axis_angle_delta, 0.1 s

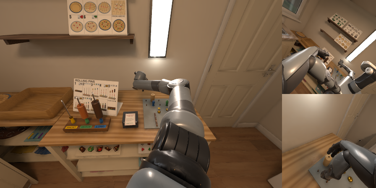R 421 -816 171, 27 -20 -94, -62 -79 -1, 61, tips 17 8 124, 27 85 125, 6 85 125, -13 40 66. L 169 294 632, -27 -93 -24, -96 28 -1, 96, tips 17 13 122, 29 -106 123, 6 -107 125, -18 -107 121. Base. Head -62 34. Camera 92 -78 662, 39 -73 -56, -88 -47 0

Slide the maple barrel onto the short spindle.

right position: -3.3 -2.7 -2.2; rotation: -0.17 -0.09 -0.98 2.5; gripper: 6.2; thumb: 0.0 0.0 0.0; index: 0.0 0.0 0.0; middle: 0.0 0.0 0.0; ring: 0.0 0.0 -0.1
left position: 0.0 0.0 0.0; thumb: 0.0 0.0 0.0
base: 0.0 0.0 0.0
head: 0.1 0.0
